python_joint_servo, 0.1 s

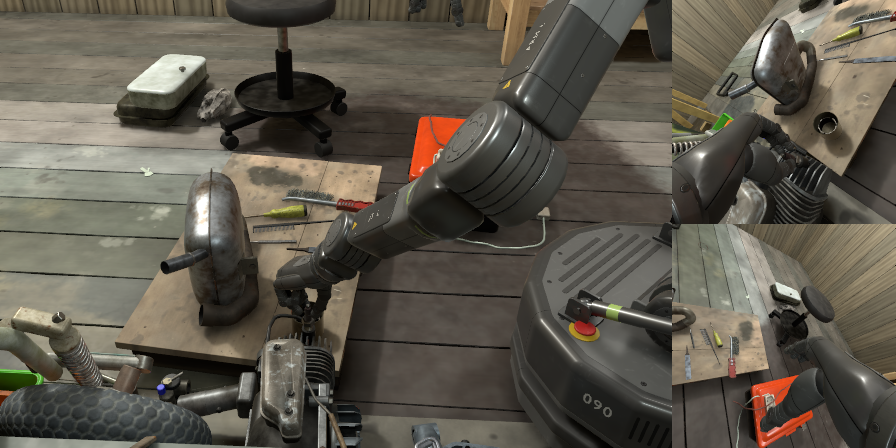R joints 115 19 -94 105 -132 85 -90, 604 6 603, 0 0 -100, 100 0 0, 96, tips 15 -12 123, 21 106 124, 4 106 125, -13 107 122, -28 104 102. L joints 6 57 -20 82 10 -15 59, 408 495 252, 0 -1 -100, -98 -21 0, 12, tips 16 -33 124, 24 -59 125, 6 -61 126, -10 -42 59, -22 -40 53. Torso joints 18. Camera -200 960 965, 62 -53 -58, -65 -76 0
right.servo_j([2.015, 0.329, -1.646, 1.841, -2.298, 1.478, -1.568])
right.gripper.move(0.096)
right.move_thumb(0.015, -0.012, 0.123)
right.move_index(0.021, 0.106, 0.124)
right.move_middle(0.004, 0.106, 0.125)
right.move_ring(-0.013, 0.107, 0.122)
right.move_little(-0.028, 0.104, 0.102)
left.servo_j([0.107, 0.992, -0.354, 1.434, 0.171, -0.259, 1.034])
left.gripper.move(0.012)
left.move_thumb(0.016, -0.033, 0.124)
left.move_index(0.024, -0.059, 0.125)
left.move_middle(0.006, -0.061, 0.126)
left.move_ring(-0.010, -0.042, 0.059)
left.move_little(-0.022, -0.040, 0.053)
torso.move(0.018)

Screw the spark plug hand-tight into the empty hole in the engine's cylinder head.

left.servo_j([0.071, 0.737, -0.092, 1.517, 0.022, -0.622, 1.166])
left.move_thumb(0.016, -0.034, 0.124)
left.move_ring(-0.010, -0.040, 0.061)
left.move_little(-0.022, -0.040, 0.054)
